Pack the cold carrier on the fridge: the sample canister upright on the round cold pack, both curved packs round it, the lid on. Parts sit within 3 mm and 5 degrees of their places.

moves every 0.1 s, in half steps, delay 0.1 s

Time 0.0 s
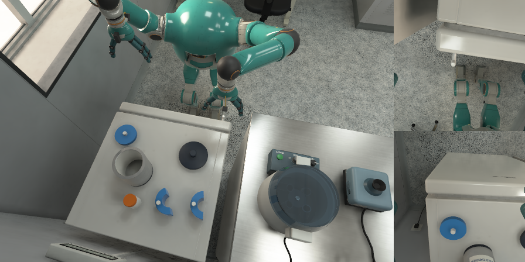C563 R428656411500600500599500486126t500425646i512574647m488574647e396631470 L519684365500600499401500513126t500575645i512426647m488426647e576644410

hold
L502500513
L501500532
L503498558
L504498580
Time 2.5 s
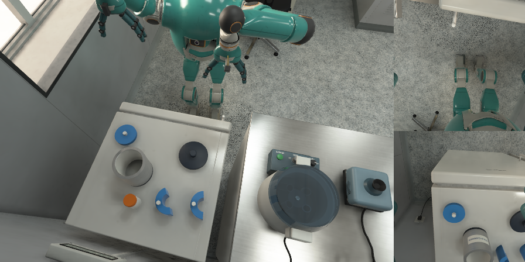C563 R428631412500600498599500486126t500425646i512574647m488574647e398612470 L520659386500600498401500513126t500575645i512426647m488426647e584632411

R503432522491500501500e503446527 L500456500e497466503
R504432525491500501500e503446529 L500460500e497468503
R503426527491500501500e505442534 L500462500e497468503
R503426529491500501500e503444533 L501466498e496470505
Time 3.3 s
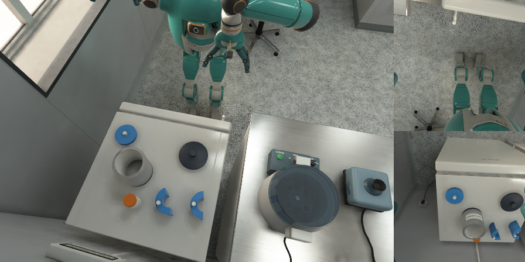C563 R429605421498599487599500486126t500425646i512574647m488574647e398590482 L520645386500600499401500513126t500575645i512426647m488426647e582619412

hold
hold
hold
hold
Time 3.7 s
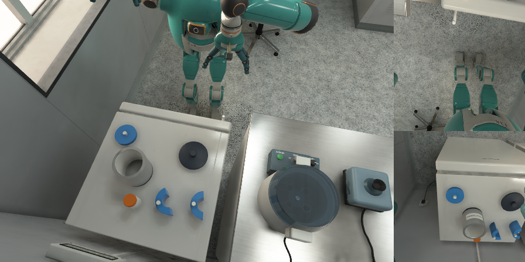C563 R429606421498599487599500486126t500425646i512574647m488574647e398590481 L520646386500600499401500513126t500575645i512426647m488426647e582620412

hold
hold
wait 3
B501500502
B506500510
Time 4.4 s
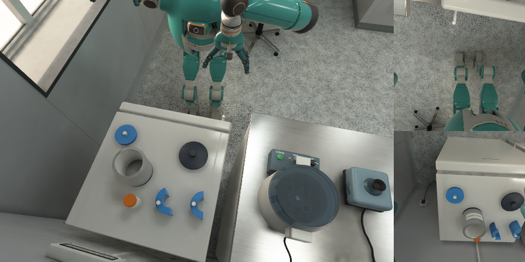C563 R429605421498599487599500486126t500425646i512574647m488574647e398590482 L520646386500600499401500513126t500575645i512426647m488426647e582620412

B513500523
B520501536
B526502547
B531502557
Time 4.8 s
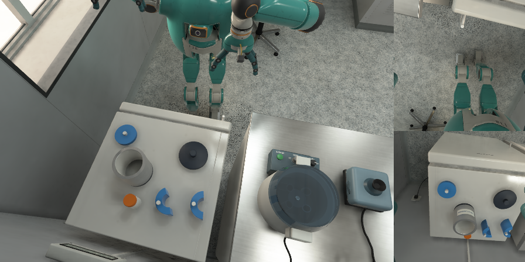C563 R436605410499599487600500494126t500425646i512574647m488574647e400590470 L529645381500600499400500505126t500575645i512426647m488426647e587620412

B536503565
B539503571
B542503576
B542504578
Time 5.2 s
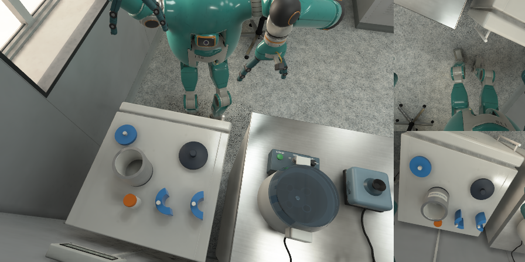C563 R456605382502599487599500513126t500425646i512574647m488574647e409590437 L554646373500600499401500486126t500575645i512426647m488426647e604620415

B542504577
B540503573
B538503569
B534503563
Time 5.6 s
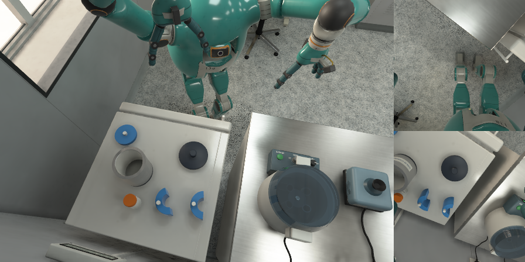C563 R483605360504599488594500533126t500425646i512574647m488574647e428590400 L580646370500600499406500466126t500575645i512426647m488426647e622620422

B529502554
L501500503 B523501542
B517501531
B510500519
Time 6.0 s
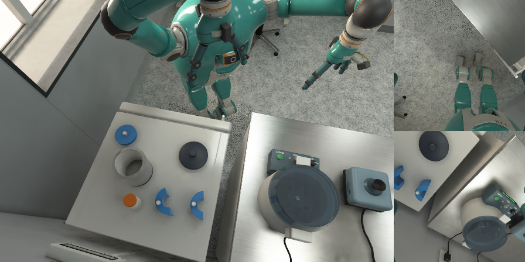C563 R509605345506599489587500549126t500425646i512574647m488574647e446590376 L603646372500600499413499450126t500575645i512426647m488426647e635620430

hold
hold
hold
hold
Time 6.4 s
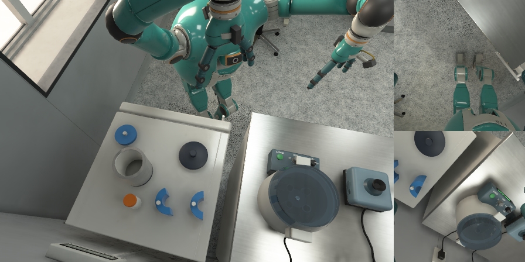C563 R512605343506599489586500551126t500425646i512574647m488574647e450590371 L605646373500600499414500448126t500575645i512426647m488426647e637620432

hold
hold
hold
hold
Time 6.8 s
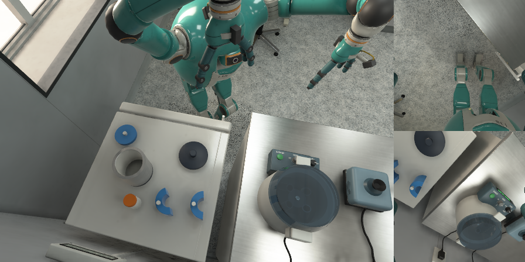C563 R512605343506599489586500551126t500425646i512574647m488574647e450590372 L605646373500600499414500448126t500575645i512426647m488426647e637620432

Rt500501499i500510496
Rt500506502i500521489
Rt500522507i500522488
Rt500524507i500520487
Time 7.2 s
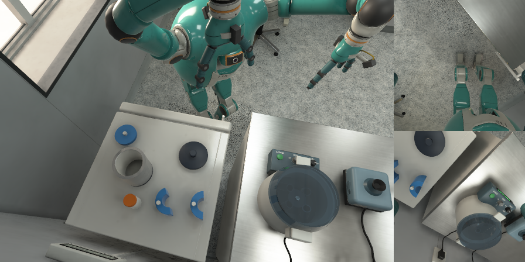C563 R512605343507599489586500551126t500427646i512582643m488574647e450590372 L605646373500600499414500448126t500575645i512426647m488426647e637620432

Ri500513489
Rt500510501
Rt500506500
Rt500504500i500505496
Rt500505499
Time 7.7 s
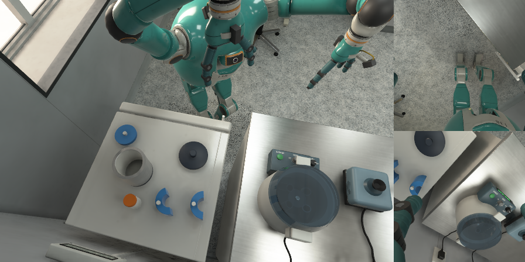C563 R512605343506599489586500551119t500450652i512599632m488574647e450590372 L605646373500600499414500448126t500575645i512426647m488426647e637620432

Rt500505499i500504496
Rt500505499
Rt500506499
R498502499500498500500t500506499
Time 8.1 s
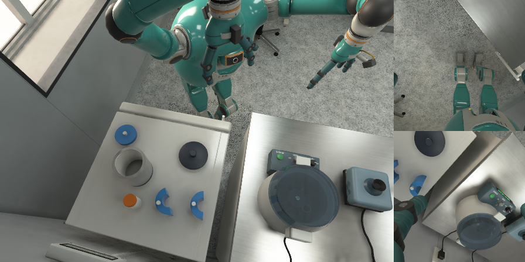C563 R512605343506599489586500551114t500457651i512603628m488574647e450590372 L605646373500600499414500448126t500575645i512426647m488426647e637620432

R484508499499490502500t500506499
R466520499499482504500t500506498
R446540498499470504500t500506498
R429560497498460506500t500506498
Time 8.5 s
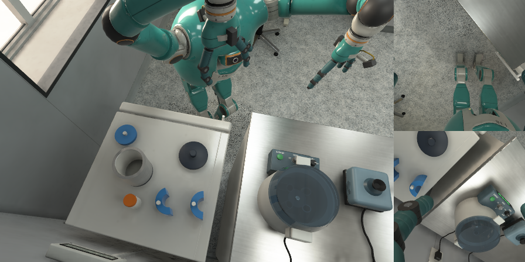C563 R509607343506599489582502557107t500464650i512604628m488574647e447591371 L605646373500600499414500448126t500575645i512426647m488426647e637620432

R423572496497454508500t500506497
R423578496497450509500t500506497
R425580495495450509500t500506497
R425582495495452507500t500506497
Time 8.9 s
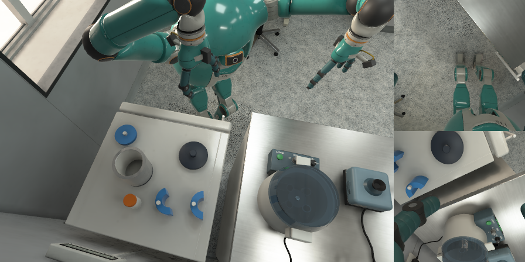C563 R493622343505599488559507580100t500472647i512604628m488574647e429603368 L605646373500600499414500448126t500575645i512426647m488426647e637620432

R425582497495452507500t500505497
R425582497494452506500
R427582498492452506500
R427582498494452506500e436596524
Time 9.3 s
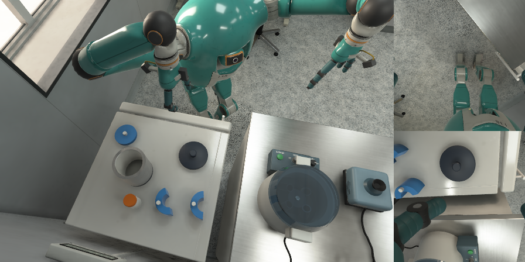C563 R479638343505599486530512595094t500478644i512604628m488574647e413622367 L605646373500600499414500448126t500575645i512426647m488426647e637620432

R427582496494452506500e437592540
R425584495492450504500t500499501e442596552
R429584498491450501500e445592568
R429584498490450503500e450578582
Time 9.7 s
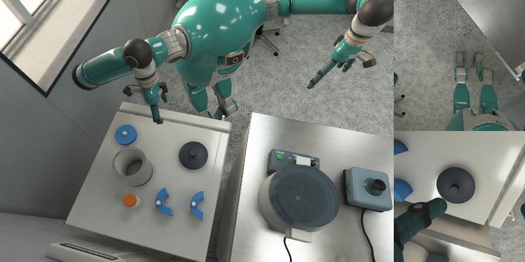C563 R461658342508598483490518598093t500479643i512604628m488574647e400643375 L605646373500600499414500448126t500575645i512426647m488426647e637620432

R429584497490450503500e453562598
R429586497491450501500e460546609
R429584497492452499500e467534612
R429584497492452499500e482538595
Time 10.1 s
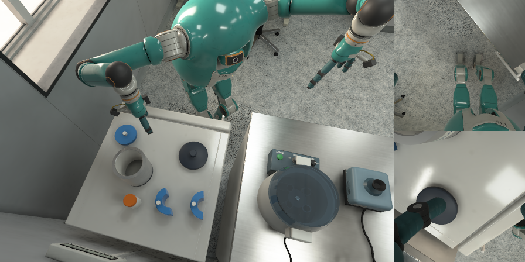C563 R445676342514597481455524586094t500478644i512604628m488574647e389658396 L605645373500600499414500448126t500575645i512426647m488426647e637620432

R434584496490452499500
R440580496490454499500
R455566497494462498500
R473550499496474499500
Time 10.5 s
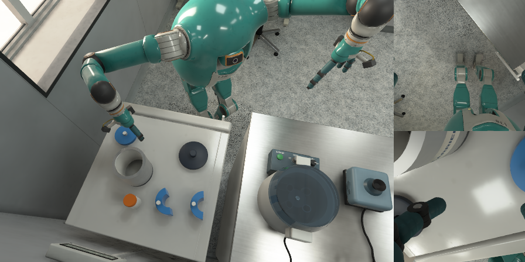C563 R431694341522596481429529564094t500478644i512604628m488574647e388668414 L605646373500600499414500448126t500575645i512426647m488426647e637621432

R487526500
R496508499497496501500
R500500500
hold
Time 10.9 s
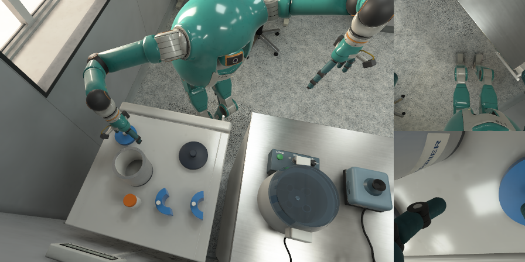C563 R427701341525595482422531555094t500478644i512604628m488574647e388672417 L605646373500600499414500448126t500575645i512426647m488426647e637621432

hold
R503508503
R506516508
R504520508
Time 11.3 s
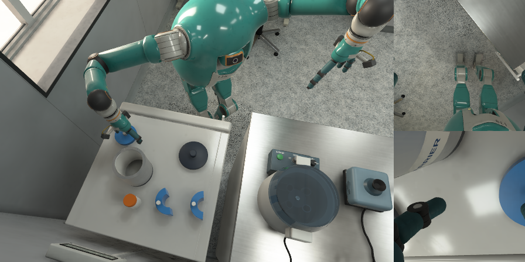C563 R428702342525595482422531554094t500478644i512604628m488574647e388673417 L605646373500600499414500448126t500575645i512426647m488426647e637621432

R501518504
R499514502
R497510501
hold
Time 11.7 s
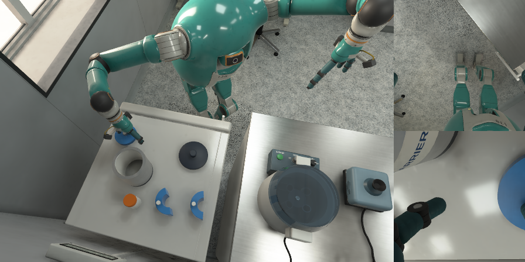C563 R428706343525595482422531555094t500478644i512604628m488574647e389674419 L605646373500600499414500448126t500575645i512426647m488426647e637621432

hold
Rm500501500
Rm500502499
Ri500494505
Ri500483513m500503499
R500502500i500479515m500504499
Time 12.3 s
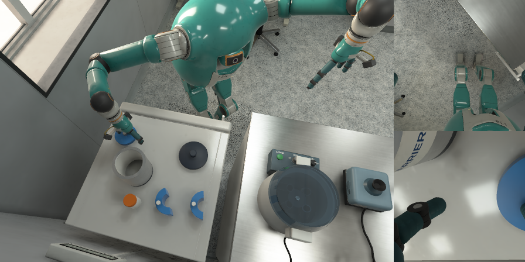C563 R428706343525595482422530555093t500478644i512601630m488574647e389674419 L605646373500600499414500448126t500575645i512426647m488426647e637621432

Ri500478513
R500502500501500498500i500478512
Ri500477511m500505497
Ri500477511m500509495
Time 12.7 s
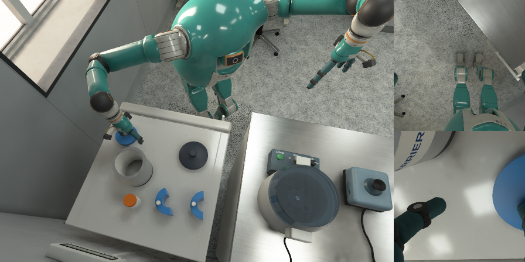C563 R427706343525595483422530555085t500478644i512589639m488570649e389674419 L605646373500600499414500448126t500575645i512426647m488426647e637621432

Rt500499500i500477510m500512493
Ri500477510m500517492
Ri500477510m500523490
hold
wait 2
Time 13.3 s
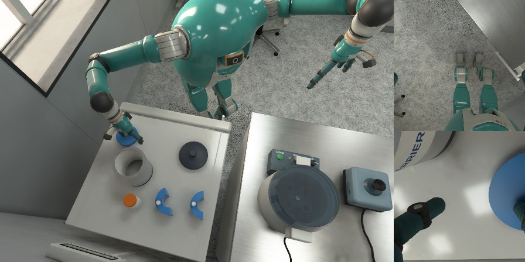C563 R428706343525595483422530555082t500477644i512586641m488567648e389674419 L605646373500600499414500448126t500575645i512426647m488426647e637621432

R500496500
R500486500
R501468498498498499500
R501448496500496500500t500498501m500511496
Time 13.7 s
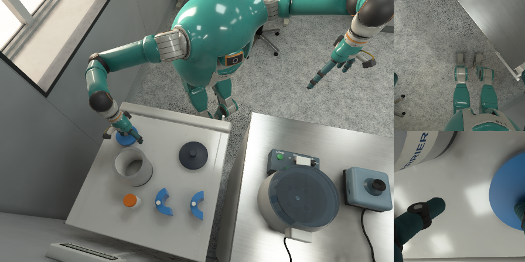C563 R428704343525595483422531555082t500477644i512586641m488567648e389674419 L605646373500600499414500448126t500575645i512426647m488426647e637621432

R503424491500492500500m500513495
R506408483500490500500m500516494e489426464
R512404470500490500500m500521491e491414452
R518406460500490500500m500523490e501414441 Le503500499
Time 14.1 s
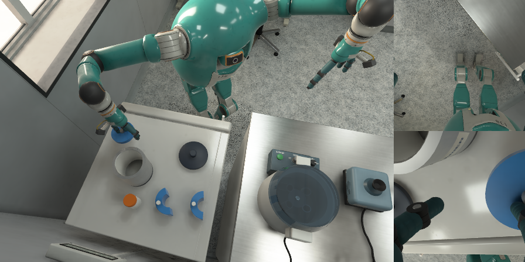C563 R429687340526595484419531550081t500475645i512583643m488564650e387665413 L605645373500600499414500448126t500575645i512426647m488426647e637620432

R524416445500490500500e509422431
R530430432502490501500e519434420
R535440417500490500500e527440416
R537466411500492500500e536450415
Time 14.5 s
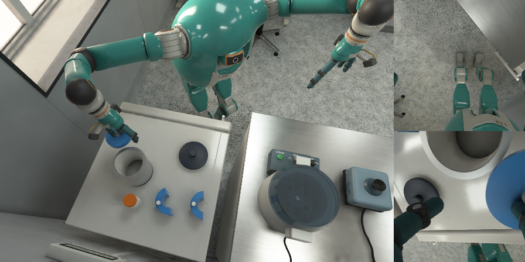C563 R434670327528595486416531544081t500475645i512583643m488564649e388648399 L605645373500600499414500448126t500575645i512426647m488426647e637620432

R539482408498492499500e540454423
R534500414499492502500
R524516436499494502500
R516524461497496501500
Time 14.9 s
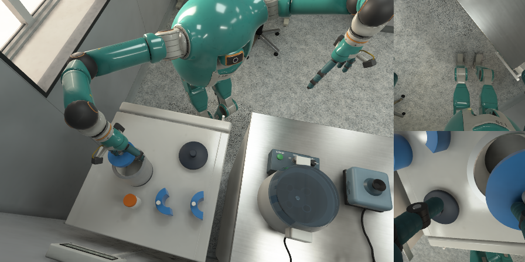C563 R441668308528595488413531539081t500475645i512583643m488564649e397638382 L605646373500600499414500448126t500575645i512426647m488426647e637620432

R506518483
hold
R498500499500500500500
R500500500
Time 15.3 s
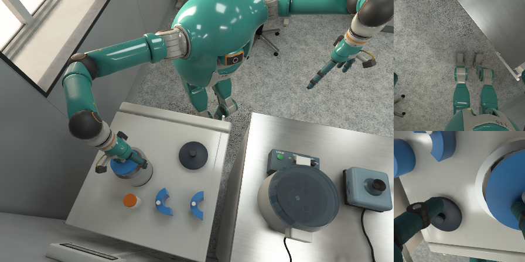C563 R443671305528595488413531537081t500475645i512583643m488564649e399636378 L605646373500600499414500448126t500575645i512426647m488426647e637620432

hold
hold
R508506503
R513516506
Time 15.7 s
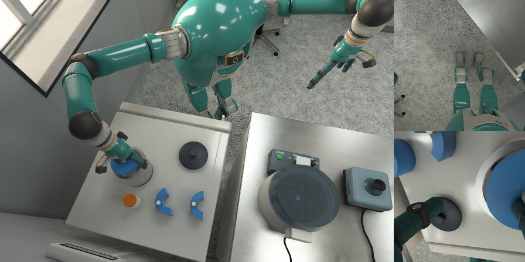C563 R443671305529595488413531537081t500475645i512583643m488564649e399636378 L605646373500600499414500448126t500575645i512426647m488426647e637620432

R509520505
R504520501
R501520498
R500524500
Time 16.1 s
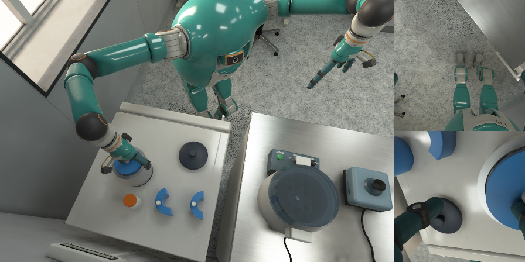C563 R445675306529595488413531537081t500475645i512583643m488564649e398637379 L605646373500600499414500448126t500575645i512426647m488426647e637620432

R500536500
R500548500
R500556500
R500560500
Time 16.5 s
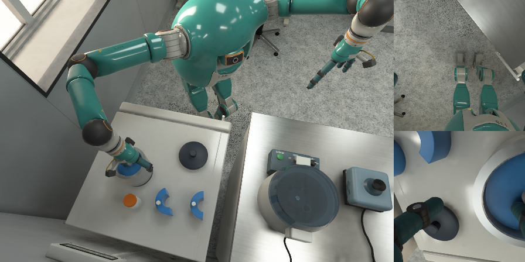C563 R445682306529595488413531537081t500475645i512583643m488564649e398638380 L605646373500600499414500448126t500575645i512426647m488426647e637620432

R500558500e499498504
R500554500
R502544501
R503532499
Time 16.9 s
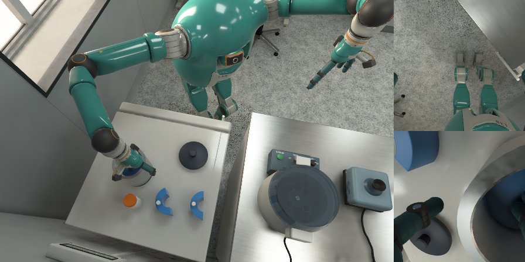C563 R444696306529595488413531537081t500475645i512583643m488564649e397638381 L605646373500600499414500448126t500575645i512426647m488426647e637620432

R501526498
R500522500
R500514500
R500510500
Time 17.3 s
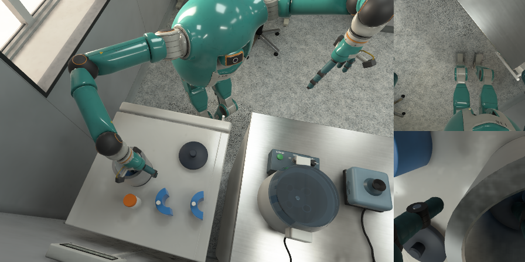C563 R445702306529595488412531537081t500475645i512583643m488564649e397638380 L605646373500600499414500448126t500575645i512426647m488426647e637620432

hold
hold
hold
Ri500512492m500508494
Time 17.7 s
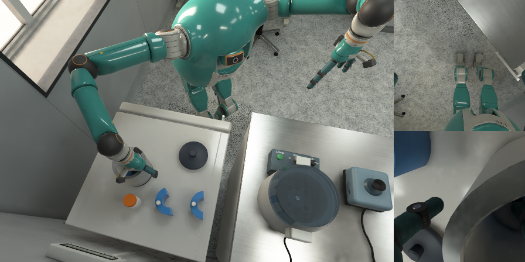C563 R445702306528595488412531537081t500475645i512583643m488564649e397638380 L605646373500600499414500448126t500575645i512426647m488426647e637620432

Ri500521485
Ri500520485m500508494
Ri500519483m500506494
Ri500508493m500503497
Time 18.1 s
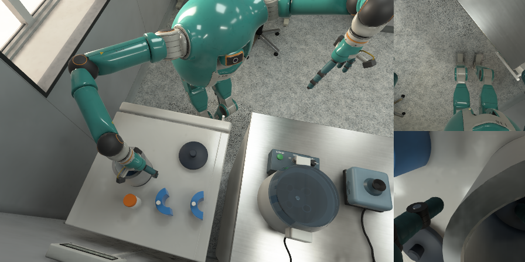C563 R445703306528595488413531537092t500475645i512602630m488567645e397638380 L605646373500600499414500448126t500575645i512426647m488426647e637620432

R498502499i500502498m500501499
Rt500501500i500498502m500496504
Rm500492506
Rt500502499m500492505
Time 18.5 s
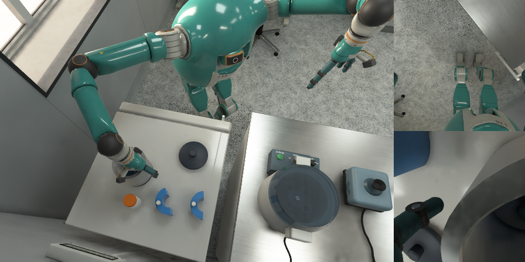C563 R445703306528595488413531538093t500475645i512605627m488567644e397638380 L605646373500600499414500448126t500575645i512426647m488426647e637620432

Rt500502499m500491505
Rm500498501
Rm500502499
R500496500t500476502i500472516m500504497
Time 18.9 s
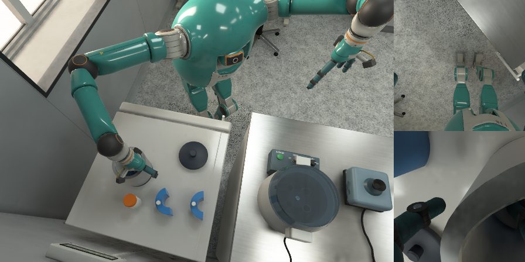C563 R445703306528595488412531537087t500477644i512604628m488559649e397638380 L605646373500600499414500448126t500575645i512426647m488426647e637620432

R500478500t500477502i500459518m500495498
R500458500t500481501i500462515m500492499
R500430500t500492499i500478505m500490499
R500410500t500496499i500485501m500489499
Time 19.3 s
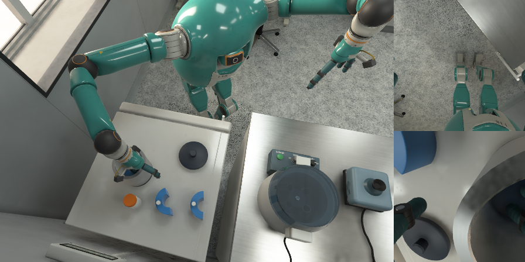C563 R445697306528595488412531537087t500456646i512566646m488556647e397639381 L605646373500600499414500448126t500575645i512426647m488426647e637620432

R499400497502496505500i500487500m500488500
R495410490505488510500t500487500i500488500m500494500
R487452470507474523500i500488500m500494500
R477496450510460539500t500494500i500499500m500499500
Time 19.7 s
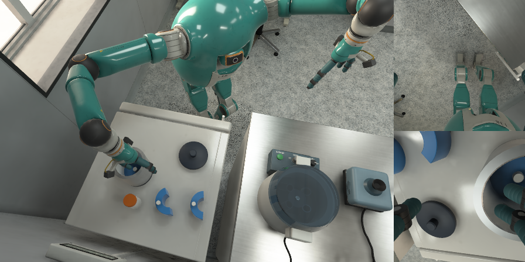C563 R444677304524597491409526532083t500448646i512551646m488545646e399636378 L605646373500600499414500448126t500575645i512426647m488426647e637620432

R472524440509452548500t500511500i500494500m500492500
R470534439506454544500t500507500m500498500
R464544434502470530500t500508500i500495500m500498500
R460550431499486515500t500503500i500495500
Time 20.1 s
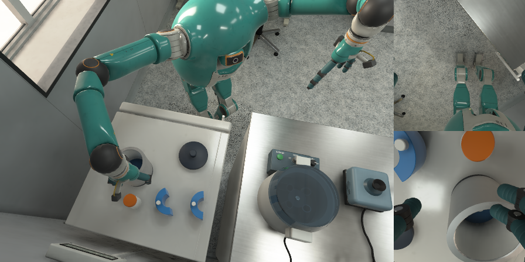C563 R437682292495600501400495502074t500451646i512545646m488540646e414627364 L605646373500600499414500448126t500575645i512426647m488426647e637620432

R467548442t500503500
R478536459t500503500
R488520479t500504500
Rt500505500i500496500m500497500
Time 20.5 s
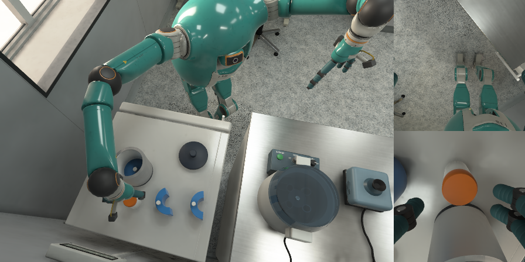C563 R430691281491600501400491498069t500455646i512542646m488541646e426626355 L605646373500600499414500448126t500575645i512426647m488426647e637620432

Rt500516498i500487499m500488499
Rt500501500i500500501m500501500
R500502500t500502500i500498500m500497500
R499510502t500504501i500495501m500496501
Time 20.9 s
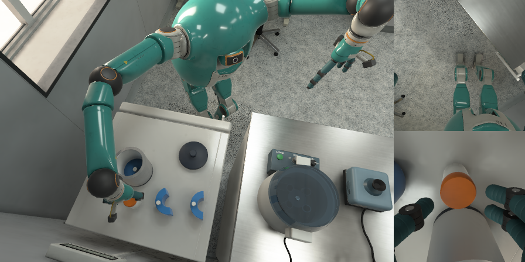C563 R430691281491600500400491498055t500463645i512536647m488536646e426626355 L605646373500600499414500448126t500575645i512426647m488426647e637620432

R497520503t500505500i500495500m500495500
R497524501t500505500i500495500m500495500
R500524500t500505500i500494500m500495500e504498501
R502524501t500505500m500495500
